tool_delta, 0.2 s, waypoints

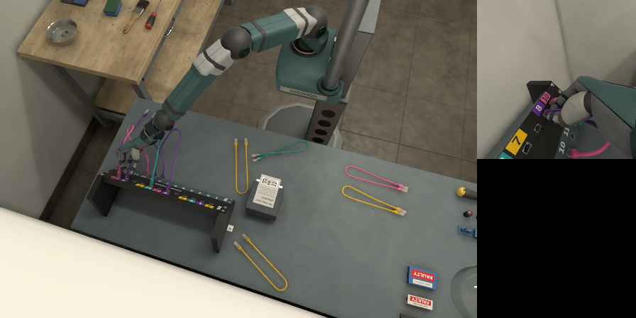R -461 1105 412, -19 57 -80, -97 4 25, 0, tips 14 38 124, 16 57 126, 6 44 66. Base. Camera 2090, -5 93 38, 100 5 0

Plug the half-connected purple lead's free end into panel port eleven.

R501499501500498500511t501489500i499510499m500499504 B500500500
